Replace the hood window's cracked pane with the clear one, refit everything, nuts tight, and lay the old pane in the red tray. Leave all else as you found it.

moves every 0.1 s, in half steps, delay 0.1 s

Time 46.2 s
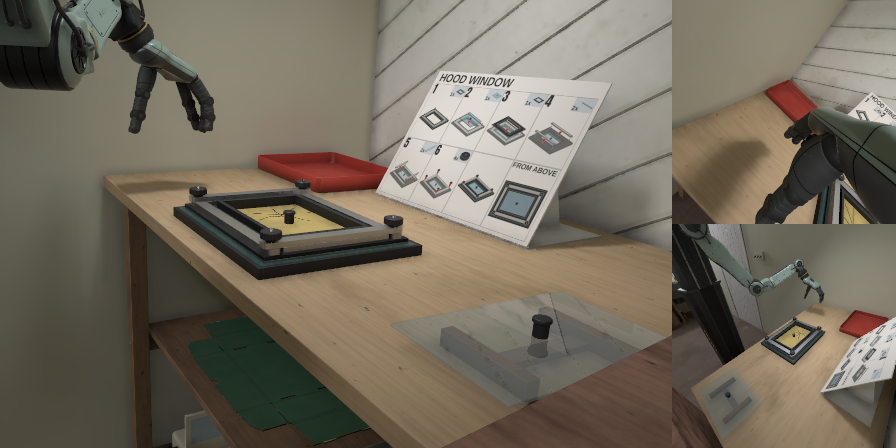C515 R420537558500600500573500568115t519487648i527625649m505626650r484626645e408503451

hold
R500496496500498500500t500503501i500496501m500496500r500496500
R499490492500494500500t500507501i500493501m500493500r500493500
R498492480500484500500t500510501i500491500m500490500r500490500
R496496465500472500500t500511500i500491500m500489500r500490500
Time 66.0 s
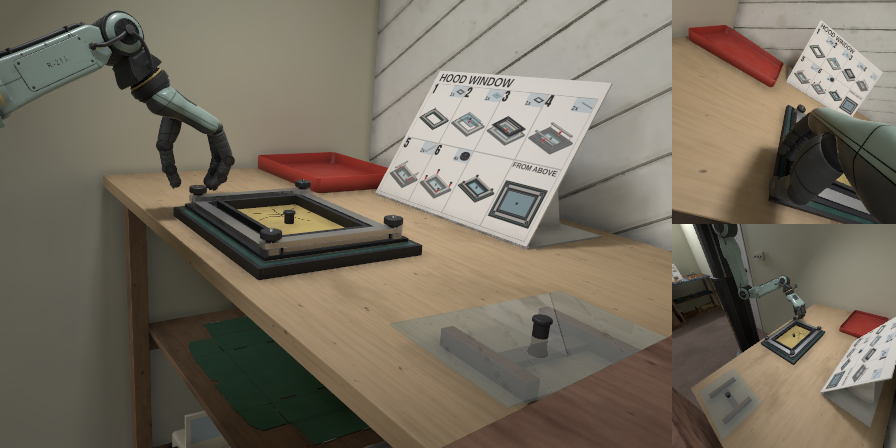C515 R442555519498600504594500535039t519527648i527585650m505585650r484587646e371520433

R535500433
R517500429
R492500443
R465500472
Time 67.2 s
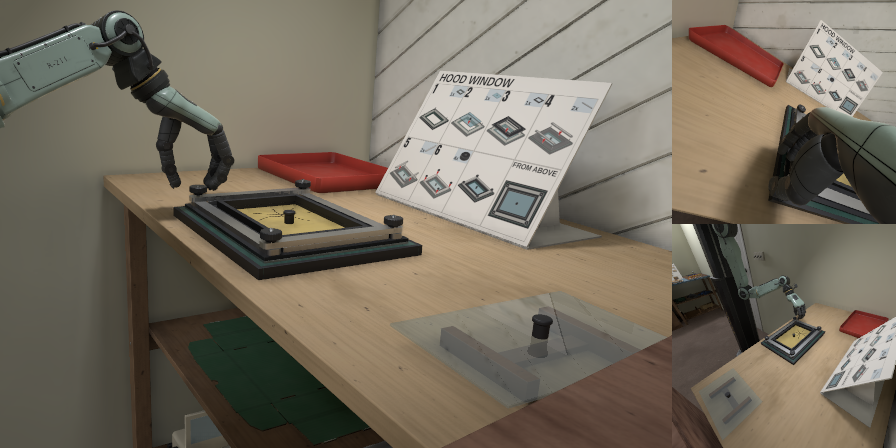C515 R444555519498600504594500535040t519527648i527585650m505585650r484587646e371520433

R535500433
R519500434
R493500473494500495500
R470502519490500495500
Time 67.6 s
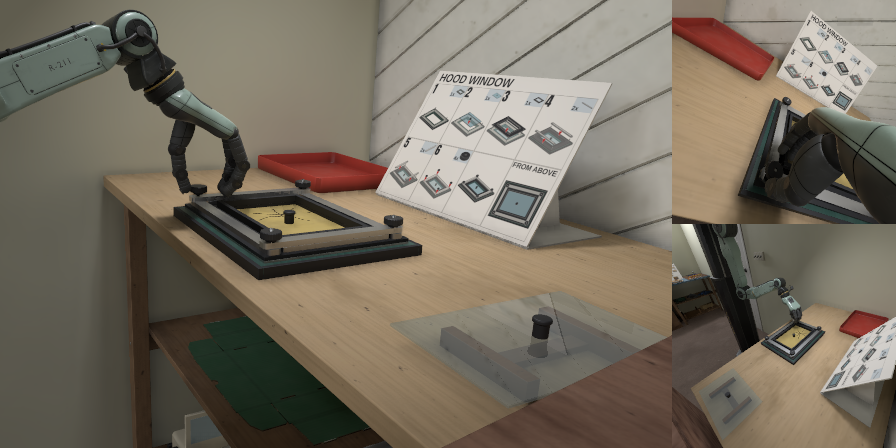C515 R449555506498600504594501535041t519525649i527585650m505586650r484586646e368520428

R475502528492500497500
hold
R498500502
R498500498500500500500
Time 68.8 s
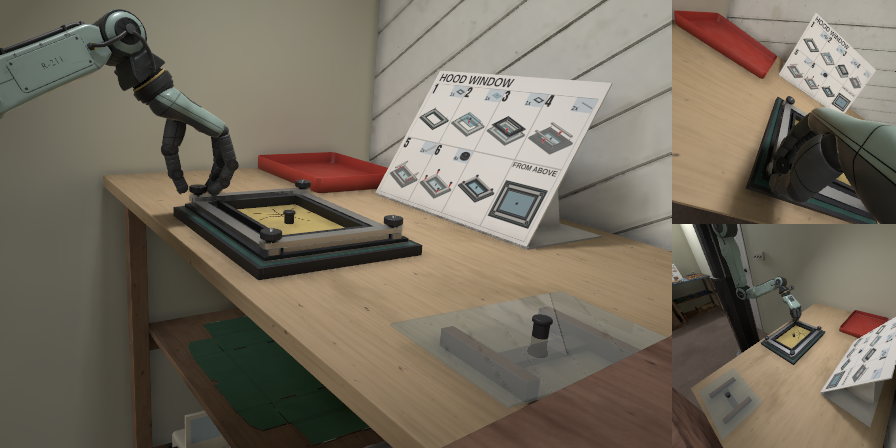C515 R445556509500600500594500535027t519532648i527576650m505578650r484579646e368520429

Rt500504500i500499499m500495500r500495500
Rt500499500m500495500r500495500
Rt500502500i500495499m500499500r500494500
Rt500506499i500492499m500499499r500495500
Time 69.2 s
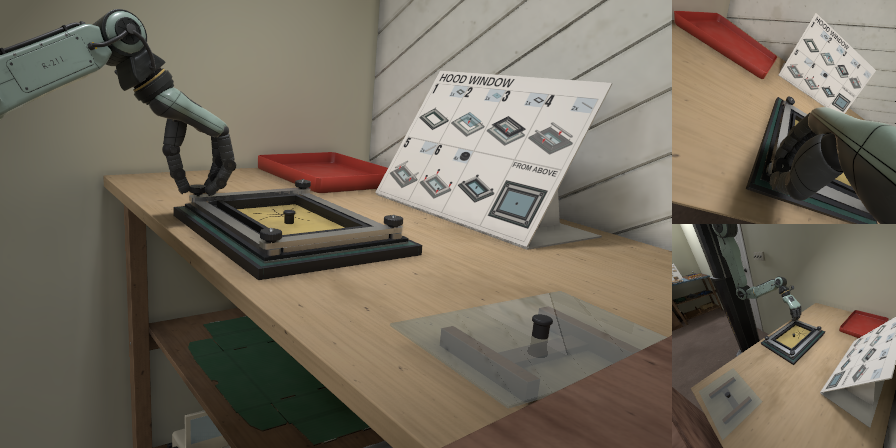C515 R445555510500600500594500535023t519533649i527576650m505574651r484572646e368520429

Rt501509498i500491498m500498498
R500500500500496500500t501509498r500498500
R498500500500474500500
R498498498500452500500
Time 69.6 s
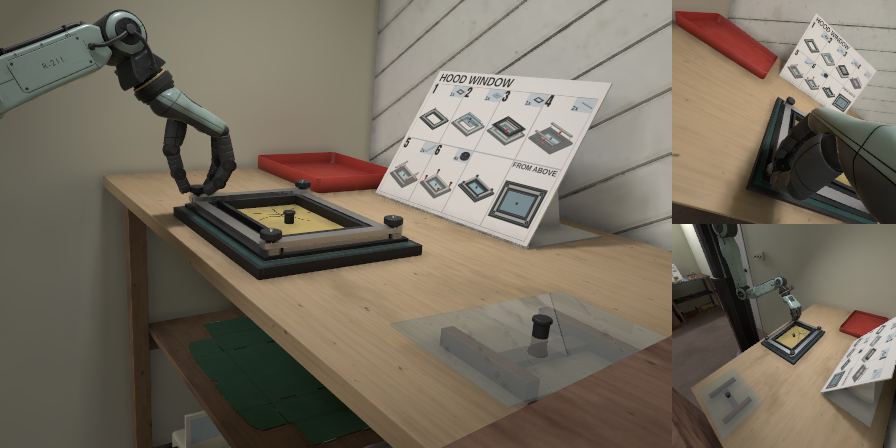C515 R446556510500600500593500536021t519534649i528573650m505574650r484568646e368520429

R500498498500444500500
R500498498500442500500
R500498498500440500500
R500500500502440500500
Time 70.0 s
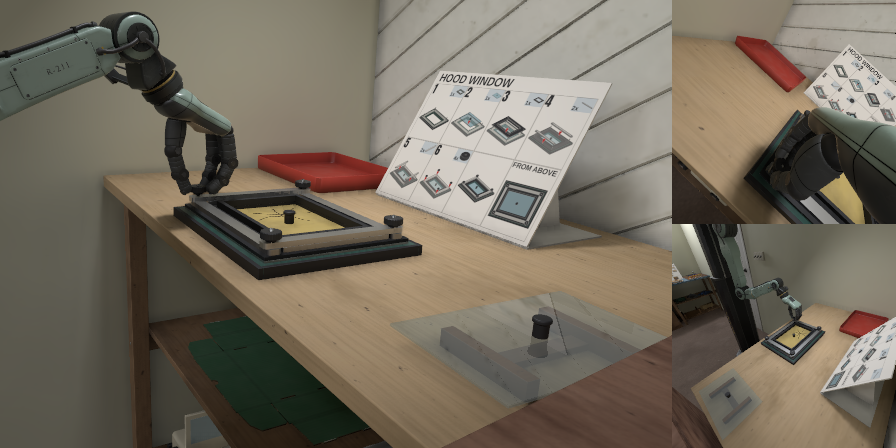C515 R445555510500600500572500570021t519534649i528574650m505574650r484567646e368520427

R500500498502440500500
R500498498500438500500
R500492500500448500500
R500478500500474502500
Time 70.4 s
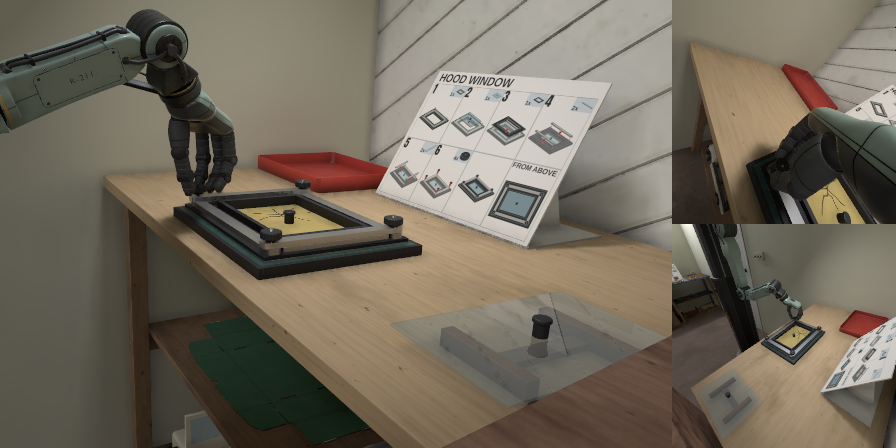C515 R445555509501600500532500595021t519534649i528574650m505574650r484567646e372520431

R498464502
R493456507500504502500
R480462520500510500500
R462480538500520500500
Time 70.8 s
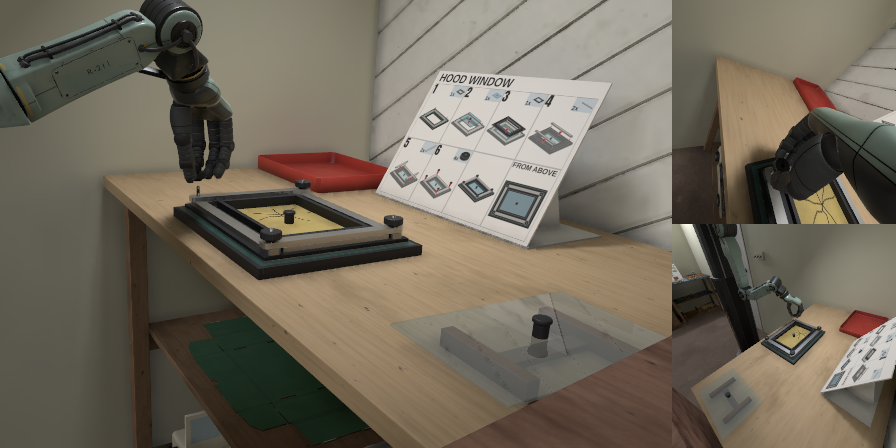C515 R444548510500600500522500597021t519534649i528574650m505574650r484567646e376520433

R446494553500528500500
R440498560500532500500
R437500562500532500500
R440502560502532500500
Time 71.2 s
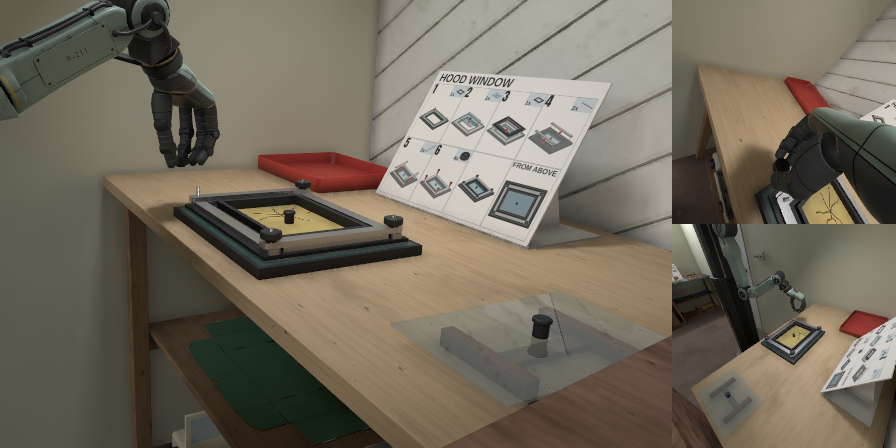C515 R434546521500600499541501591021t519534649i528574650m505574650r484567646e372520432

R446508557502532500500
R453518547500532500500
R460536540500526500500
R469562531502512500500
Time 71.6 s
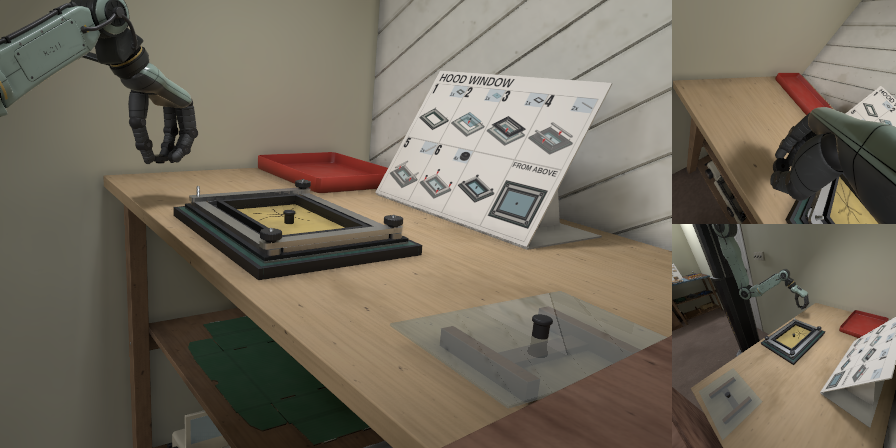C515 R421549534500600499565501576021t519534649i528574650m505574650r484567646e371520435

R478572520
R489564507
R498548502
R502532500
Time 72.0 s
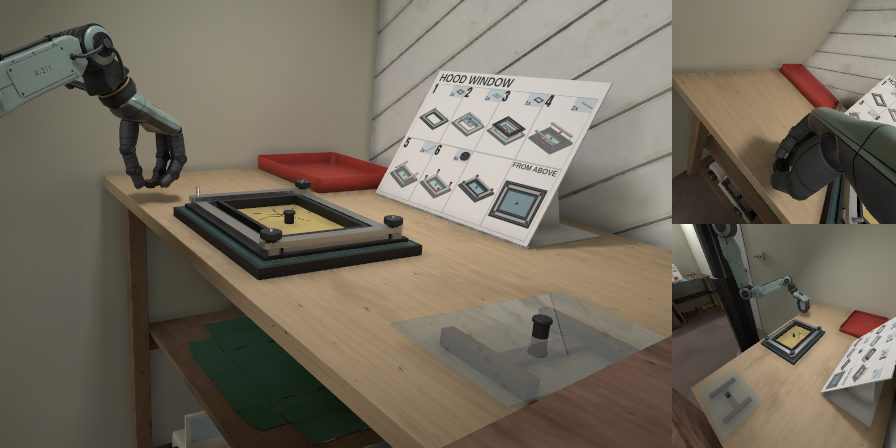C515 R417563538500600499567500575021t519534649i528574650m505574650r484567646e369520434

R502518498
R500508498
hold
hold
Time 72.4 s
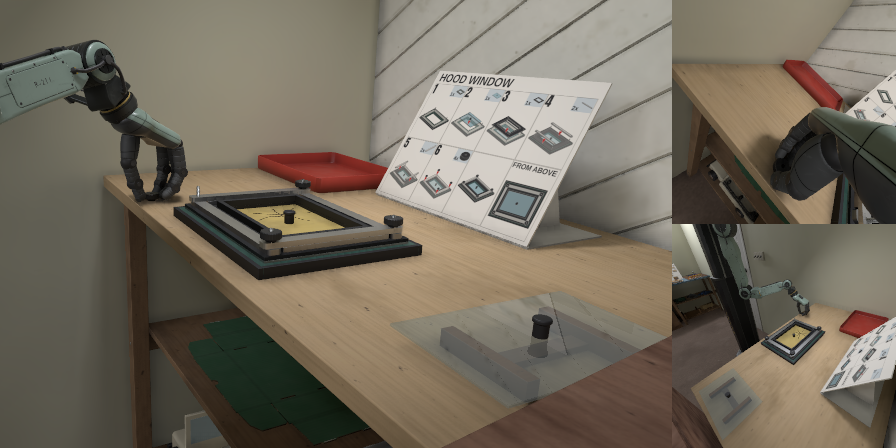C515 R417566538500600500567500575021t519534649i528574650m505574650r484567646e369520433

Rt501505499i499496499m500499500
Rt500501500i500499500m500499500
Rt500499500i500501500m500501500r500501500
hold
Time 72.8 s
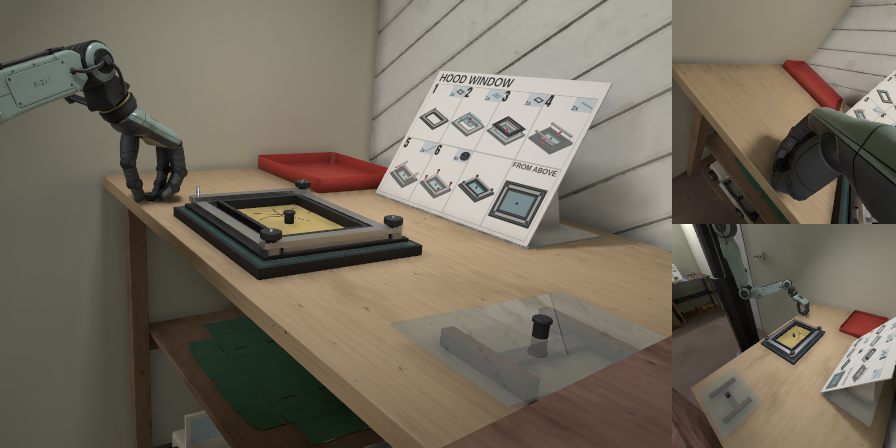C515 R417566538500600500567500575023t519533649i528574650m505574650r484568646e369520433

Rt500499500i500502500m500502500r500502500
Rm500502500r500502500
Rt500496500i500505500m500505500r500505500
Rt501492500i500512500m500508500r500511500
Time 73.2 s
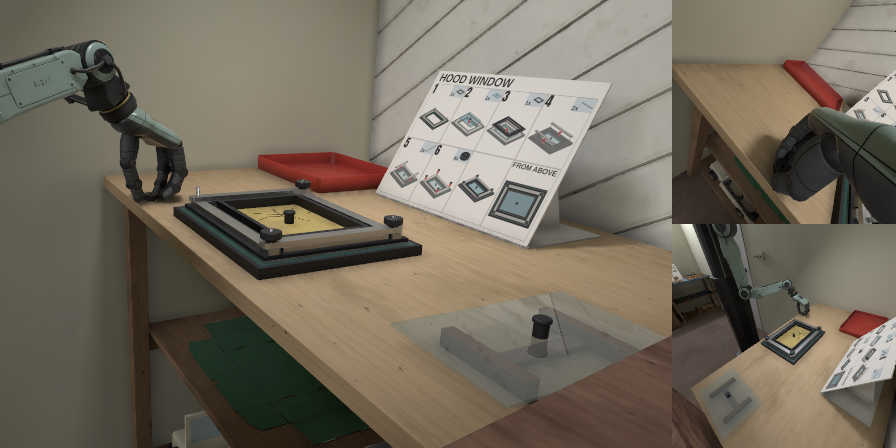C515 R417566538500600500567500575025t519532649i528575650m505577650r484570646e369520433

Rt501490499i499514499m500508500r500512500
Rt501494500i499512499r500512500
Rt500501500i499506499
Ri500498500r500504500
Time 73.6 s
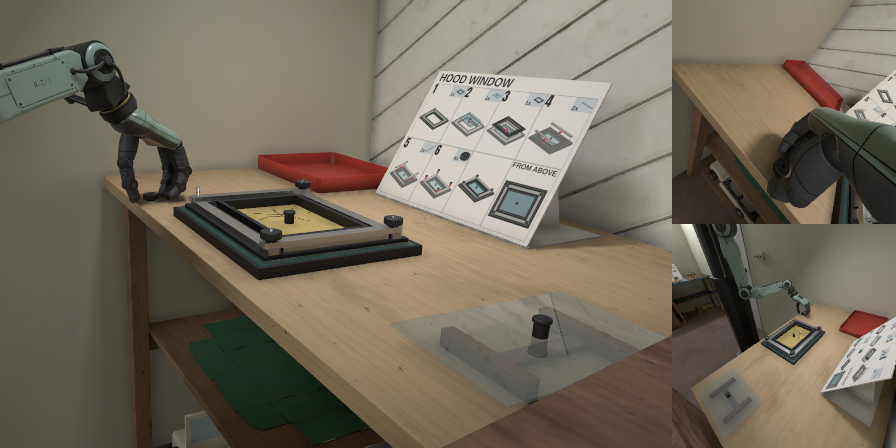C515 R417567538500600500567500575046t520523648i527590649m505585650r484584646e369520433

R500492500i500496501
R500476500i500496501
R502454498
R509428491
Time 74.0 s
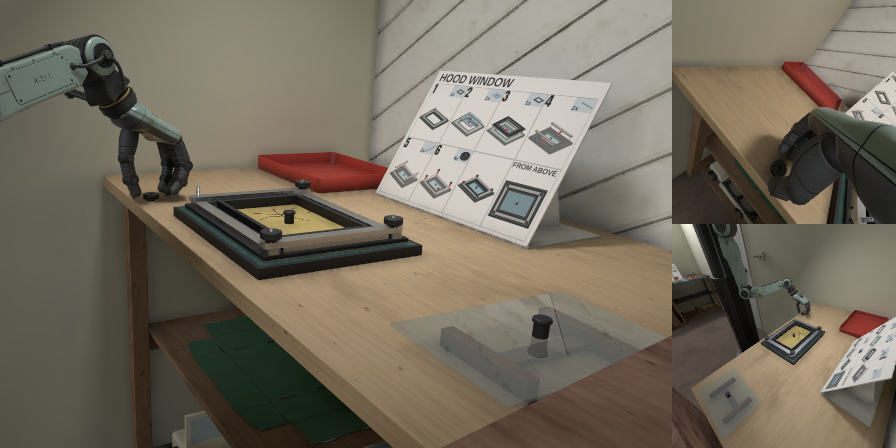C515 R417561538500600500567500575041t520526649i527586650m505585650r484586646e369520433

R519420476500506500500
R533432457500516500500
R544454440498524500500
R556476427498528502500
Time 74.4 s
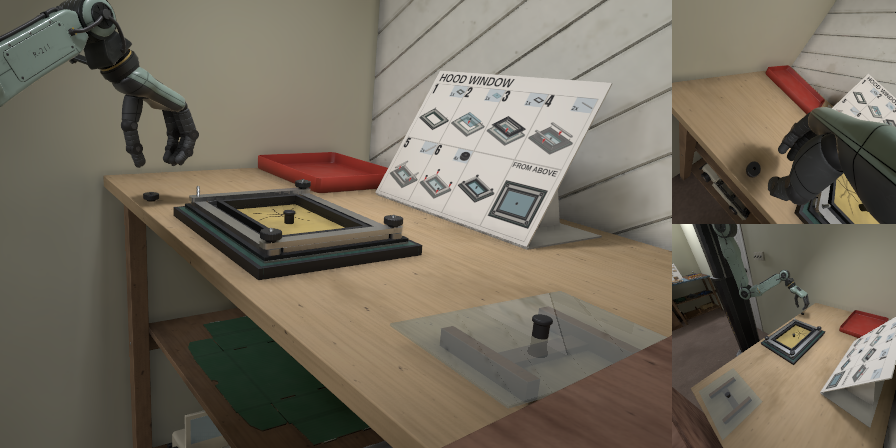C515 R422547531500600501572499569041t520526649i527586650m505585650r484586646e370520433

R563492420498530502500
R563500416498532500500
R563502416498532498500
R563500416498530498500
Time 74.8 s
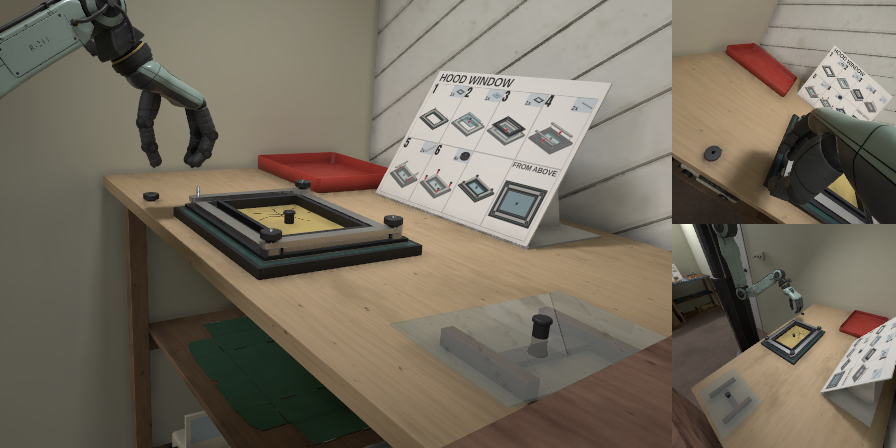C515 R435546513499600501586500551041t520526649i527586650m505585650r484586646e368520428

R563500416498530500500
R563502416498530500500
R563502416498530498500
R565500416498532498500
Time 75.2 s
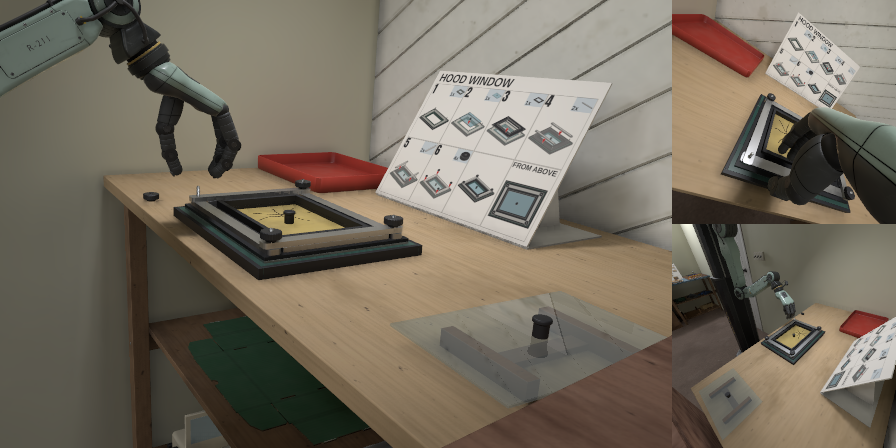C515 R449546495499600501595501530041t520526649i527586650m505585650r484586646e365520425

R565500416498532498500
R563502416498530498500
R563502416496530500500
R563500416496530500500
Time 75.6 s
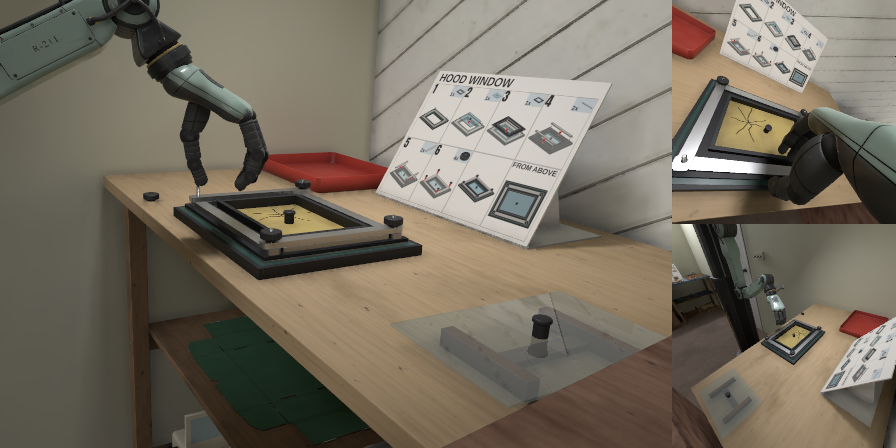C515 R463546476499600501600501507041t520526649i527586650m505585650r484586646e365520426

R563500416498530498500
R563500416498530498500
R560500422498530498500
R551502433498526500500
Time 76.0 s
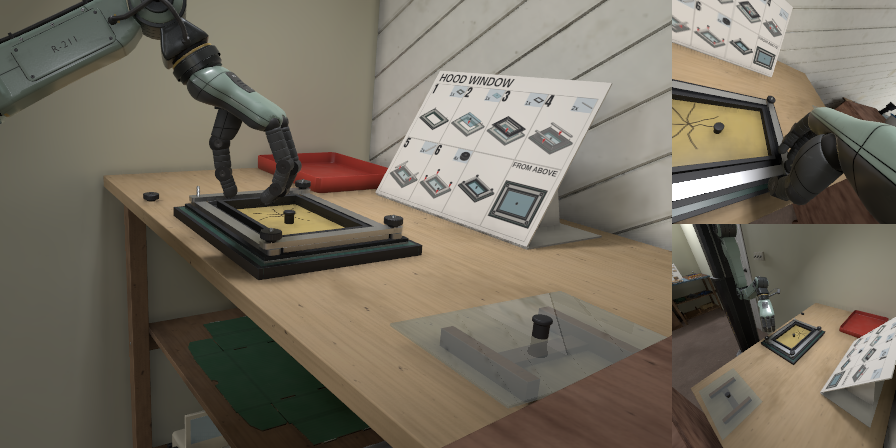C515 R476545458499600501599501485041t520526649i527586650m505585650r484586646e371520428

R535508451498518500500
R519520476
R505522492
hold
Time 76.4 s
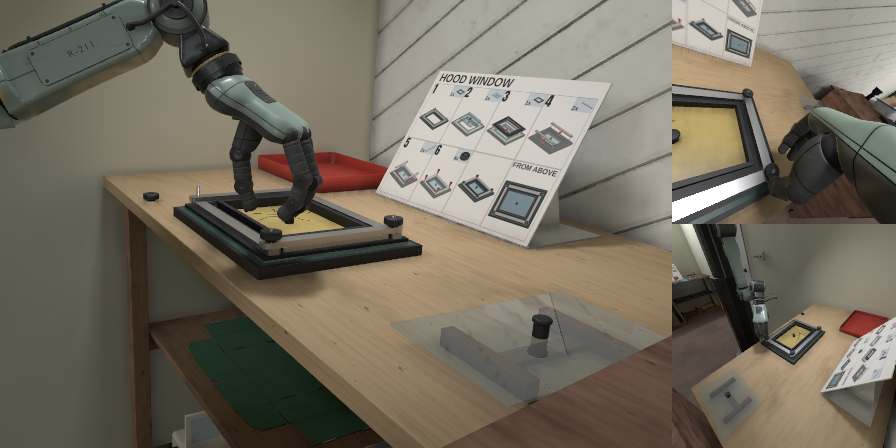C515 R483549449499600501597501474041t520526649i527586650m505585650r484586646e375520429

R500502500
hold
hold
R500514500
R500526500
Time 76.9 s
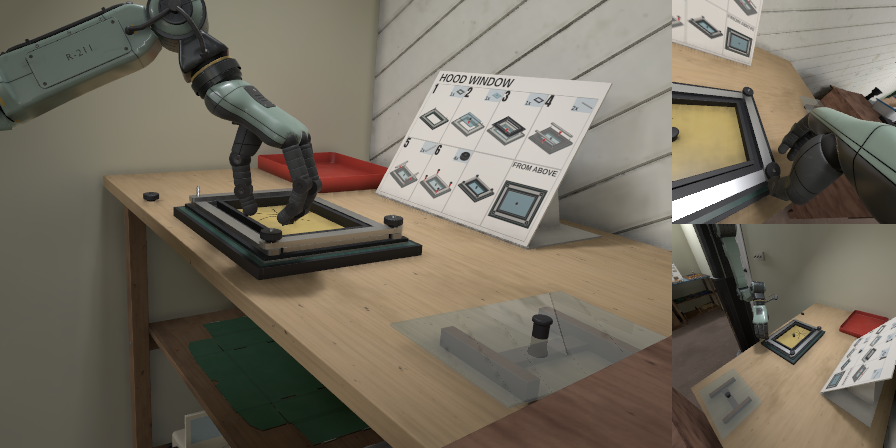C515 R483549449500600500597500474041t520526649i527586650m505585650r484586646e375520429

R500530500
R496526496
R480516476504500496500
R467506464511502495500
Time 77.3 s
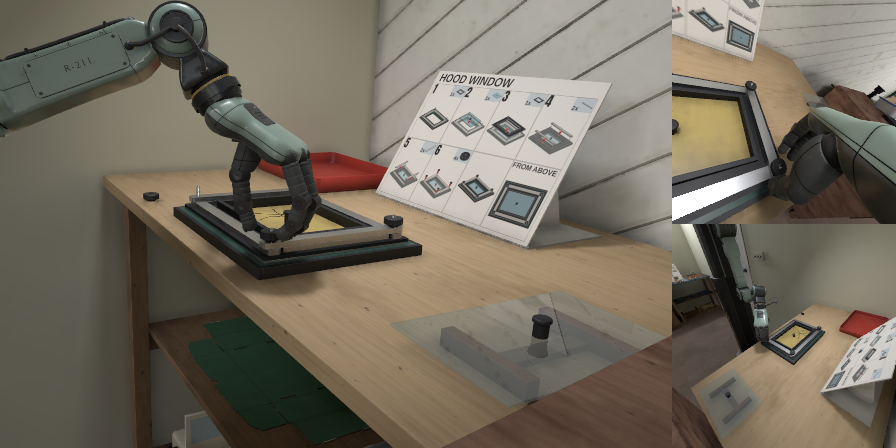C515 R482556448500600501597500474041t520526649i527586650m505585650r484586646e370520427

R479500504
R500498556502500500500i500499500
R515502584
R524502583i501492499
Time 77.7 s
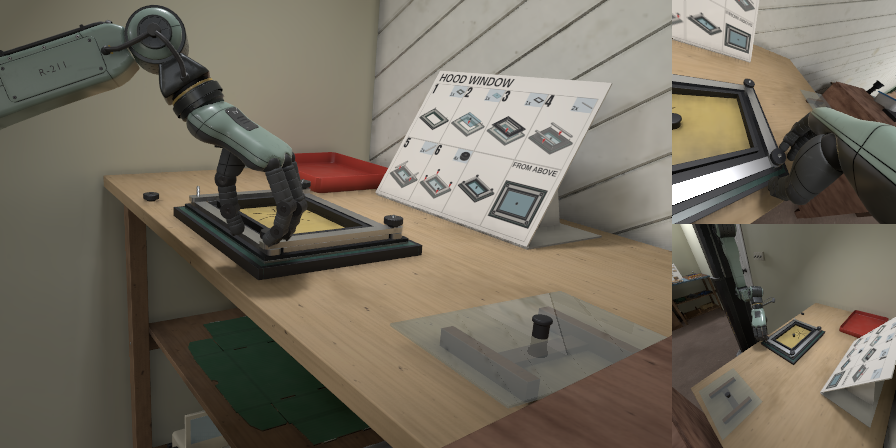C515 R479556450502600505596500473044t519526649i526592651m505586650r484586646e368520427

R532502545
R536500498i500499500
R527498455i500501500
R509498433
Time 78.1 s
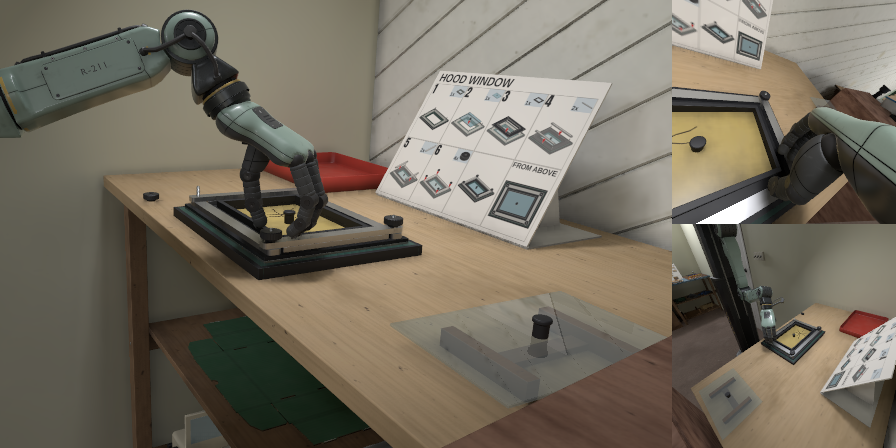C515 R487556457501600505596500474040t519526649i527585650m505586650r484587646e377520430

R491498427
R475498433
R460500460t495506499
R454502499
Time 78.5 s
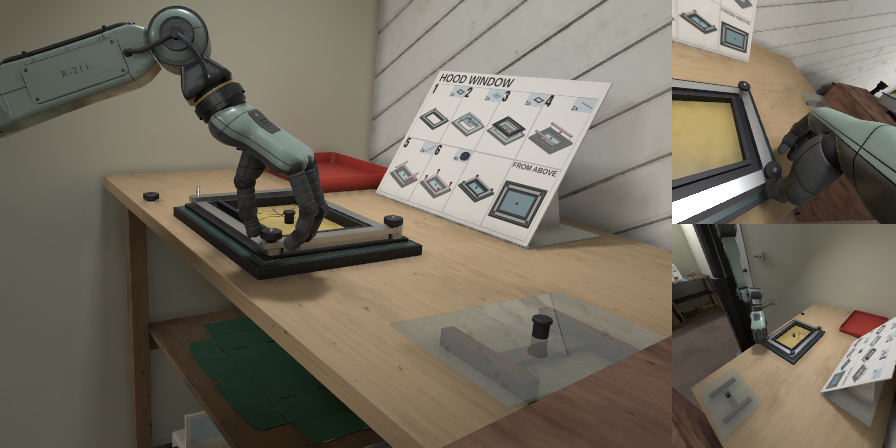C515 R485556444501600505596500474043t521524649i527586650m505586650r484586646e372520428

R474500540t500501500
R499500570
R515502586
R522502583i500493499
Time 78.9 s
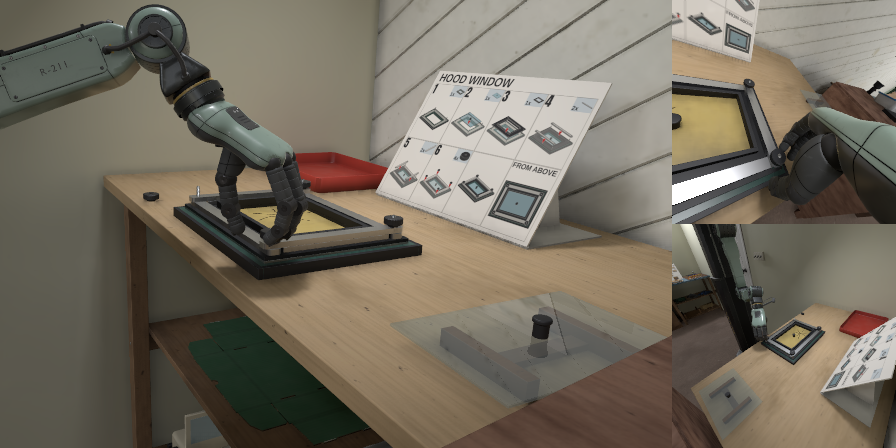C515 R479555450502600505596500473043t519527649i527591651m505587650r484586646e368520427

R532502543i500498500
R538502498
R529498457
R509498433
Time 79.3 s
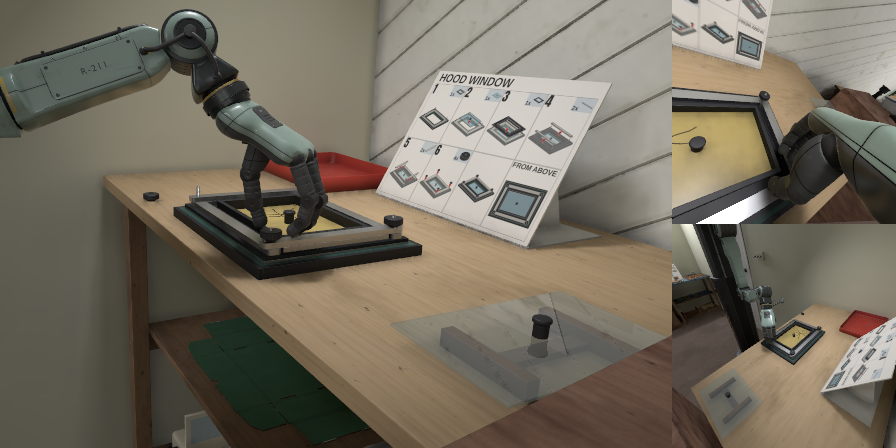C515 R486556459501600504596500474040t519527649i527585650m505586650r484587646e377520430

R490498425
R475500431
R460500460t494505499
R454500499
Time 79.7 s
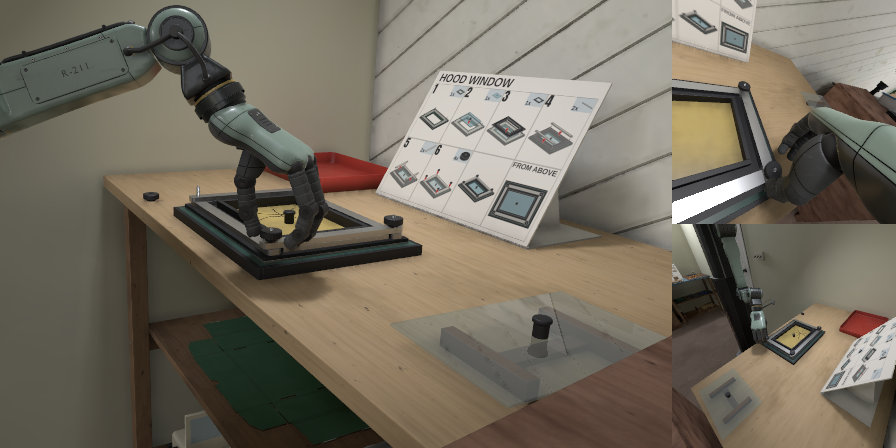C515 R485556444501600505596500474043t521524649i527585650m505586650r484586646e372520428

R474500540t500501500
R499502570
R515502586
R522502583i500493499
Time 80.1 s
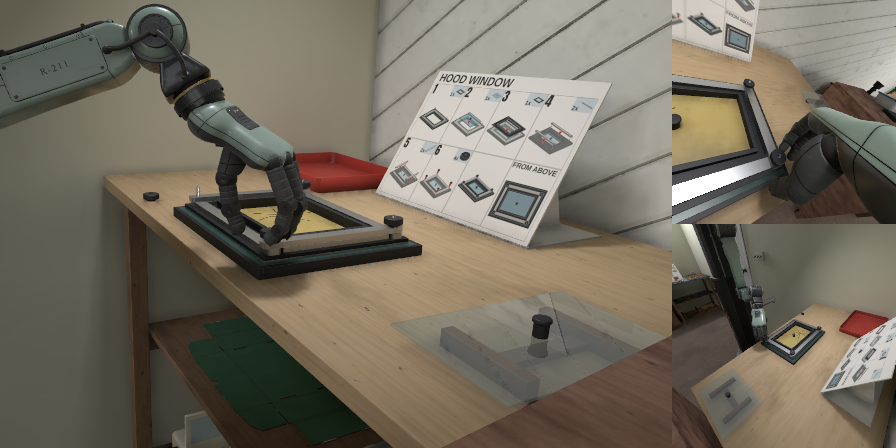C515 R479555450502600505596499473043t519527649i527591651m505587650r484586646e368520427

R532502543i500499500
R538502498
R529498457
R509498433
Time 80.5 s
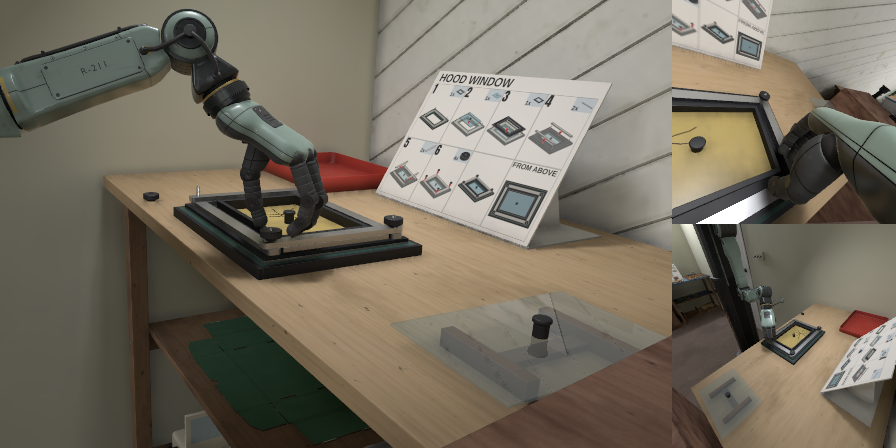C515 R487556458501600504596500474040t519527649i527585650m505586650r484587646e377520430

R490498425
R475500431
R460500460t494505499
R454500499
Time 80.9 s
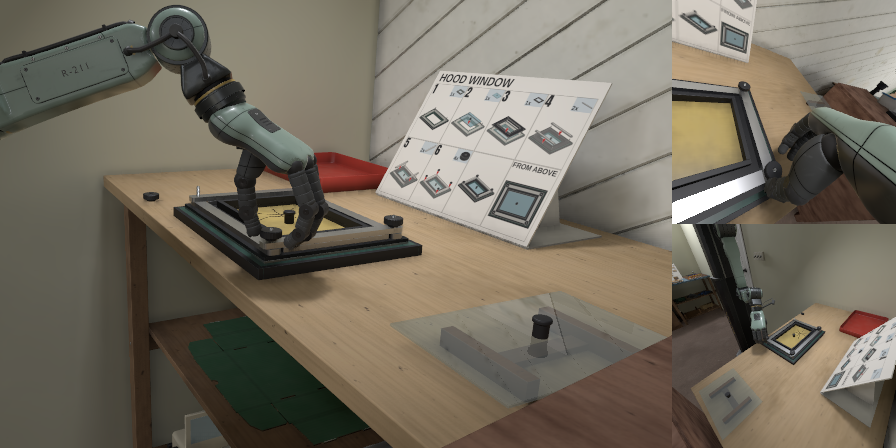C515 R485555444501600505596500474043t521524649i527585650m505586650r484586646e372520428

R472500539t500501500
R499502570
R517502584
R524502583i501493499
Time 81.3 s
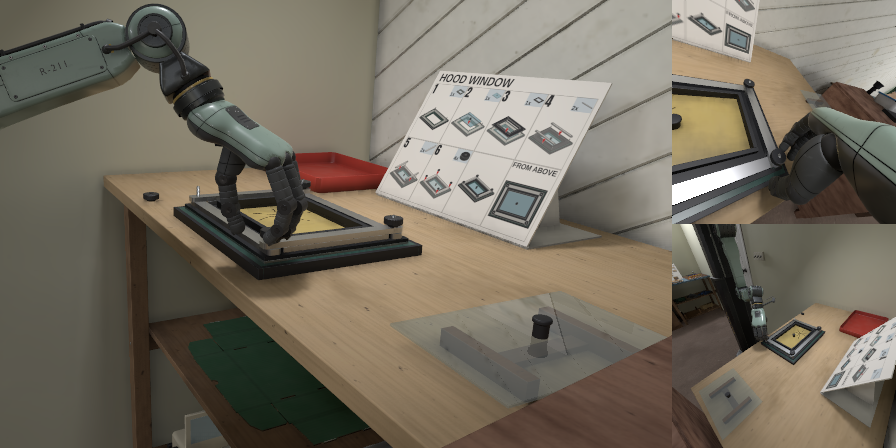C515 R479555450502600505596499473043t519527649i527592651m505587650r484586646e368520427

R530502545
R536500498i500500499
R529498455i500501500
R511500433
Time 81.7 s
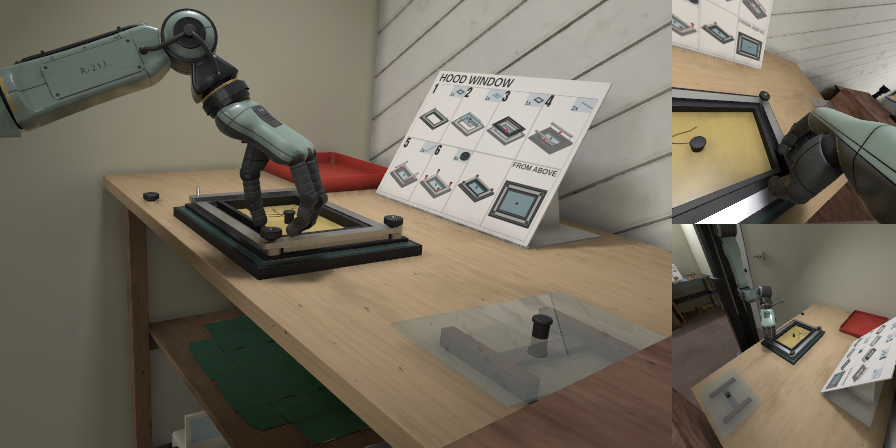C515 R486556459501600504596500474039t519527649i528585650m505586650r484587646e377520430

R489500427
R473498431
R460498458t494505499
R454500499
